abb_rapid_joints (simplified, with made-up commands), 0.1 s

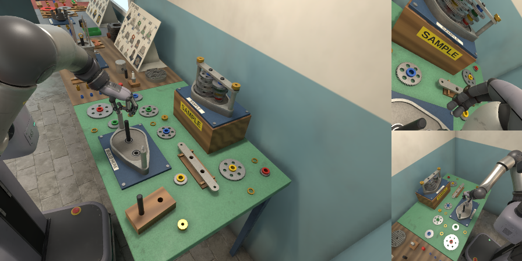R joints 143 15 65 127 94 74 -60, 377 39 180, 2 1 -100, 96 -28 2, 26, tips 13 20 105, 20 59 106, 6 59 106, -8 34 55. Torso joints 660. Base. Camera 369 -567 636, 30 68 -67, 94 -32 10
MoveAbsJ [143.2,15.2,65.3,126.8,94.1,73.6,-59.9], v10, fine, tool0;
g_MoveTo 26.4;
Set_thumb [12.8,20.0,104.5];
Set_index [19.6,58.8,105.6];
Set_middle [5.5,59.2,105.5];
Set_ring [-8.2,33.8,55.3];
Set_torso [660.2];
Set_base [0.0,0.0,0.0];

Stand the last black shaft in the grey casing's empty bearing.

MoveAbsJ [146.3,20.6,62.4,129.9,97.4,77.7,-55.7], v300, fine, tool0;
g_MoveTo 26.9;
Set_thumb [13.0,19.1,104.5];
Set_index [19.6,58.9,105.6];
Set_middle [5.4,59.7,105.5];
Set_ring [-8.2,33.3,55.4];
